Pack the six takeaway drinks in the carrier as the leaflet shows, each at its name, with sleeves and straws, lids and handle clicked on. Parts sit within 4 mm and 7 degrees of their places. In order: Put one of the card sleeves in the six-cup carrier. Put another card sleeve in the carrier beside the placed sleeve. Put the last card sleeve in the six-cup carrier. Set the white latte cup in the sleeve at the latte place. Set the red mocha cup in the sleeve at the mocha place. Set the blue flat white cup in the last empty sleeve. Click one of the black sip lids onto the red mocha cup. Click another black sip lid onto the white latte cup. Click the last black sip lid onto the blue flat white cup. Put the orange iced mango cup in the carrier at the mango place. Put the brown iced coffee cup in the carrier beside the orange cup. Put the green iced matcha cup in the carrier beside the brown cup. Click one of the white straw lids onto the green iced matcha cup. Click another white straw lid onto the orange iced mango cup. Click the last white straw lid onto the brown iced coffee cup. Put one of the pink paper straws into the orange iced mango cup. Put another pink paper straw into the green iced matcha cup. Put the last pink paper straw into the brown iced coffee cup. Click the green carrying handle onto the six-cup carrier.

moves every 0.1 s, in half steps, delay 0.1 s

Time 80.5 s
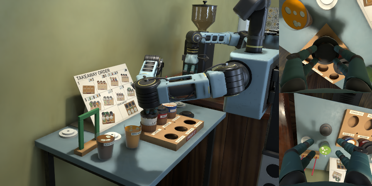C518 R574597638500600500462500408056t518464631i519536631m481536631r481464631e649546655 L517619568500600500477500597041t519529631i519471631m481472630r481528631e513576493

hold
hold
L500504500500502503500
L500508500498502504500
L500512500498502504500
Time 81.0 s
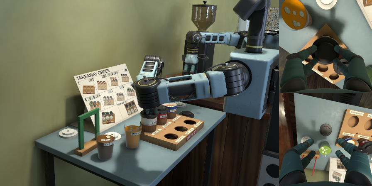C518 R574597638500600500462500408056t518464631i519536631m481536631r481464631e649546655 L517619568499600500478500597042t519529631i519471631m481472630r481528631e513576493

L502514499
L502514499
L502514499
L500514497
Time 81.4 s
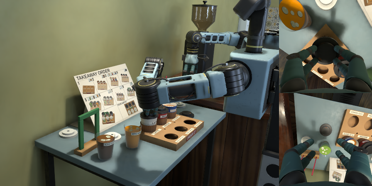C518 R574597638500600500462500408056t518464631i519536631m481536631r481464631e649546655 L517622568498600499478501598042t519529631i519471631m481472630r481528631e513577493

L500514497
L500516497
L500518497
L500520497
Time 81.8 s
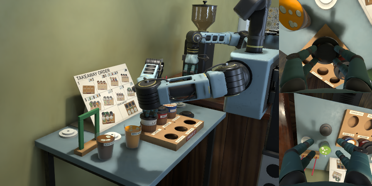C518 R575597638500600500462500408056t518464631i519536631m481536631r481464631e649546655 L517623569497600499478500598042t519529631i519471631m481472630r481528631e513577493

L500524497
L500528497
L500532497
L499500498500500500500
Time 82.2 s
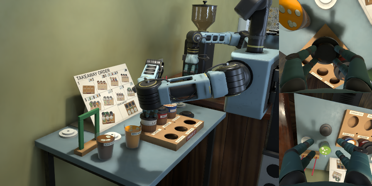C518 R575597638500600500462500408056t518464631i519536631m481536631r481464631e649545655 L517624569497600500478500598043t519529630i519470630m481471630r481528630e514578493

hold
L499500498
hold
hold
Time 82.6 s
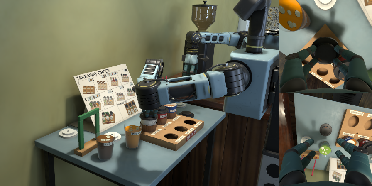C518 R574597639500600500462500408056t518464631i519536631m481536631r481464631e649546655 L517623569497600499478500598043t519529631i519470631m481471630r481528630e513578493

hold
L502498496499500498500
L502494496
hold
